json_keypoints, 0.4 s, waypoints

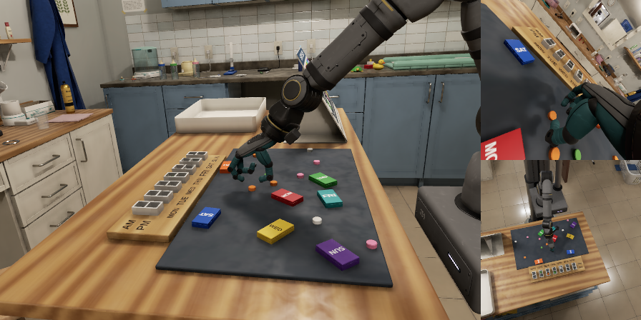R 524 -60 25, 0 0 -100, 100 -9 0, 19, tips 14 17 90, 14 61 92, 6 37 62. Base. Camera 418 627 332, 17 -92 -34, -99 -16 -6
{"arm": {"points": [523.5, -60.1, 145.5, 504.1, -58.2, 25.5, 543.0, -61.6, 25.5], "thumb": [14.0, 17.4, 90.3], "index": [14.0, 61.5, 91.8], "middle": [5.7, 36.6, 61.9]}, "base": [0.0, 0.0, 0.000]}

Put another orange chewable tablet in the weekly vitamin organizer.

{"arm": {"points": [522.8, -60.5, 127.9, 507.1, -58.8, 7.9, 538.5, -61.7, 7.9], "thumb": [13.9, 22.4, 90.3], "index": [14.5, 54.5, 91.8], "middle": [5.7, 36.6, 62.0]}, "base": [0.0, 0.2, 0.000]}
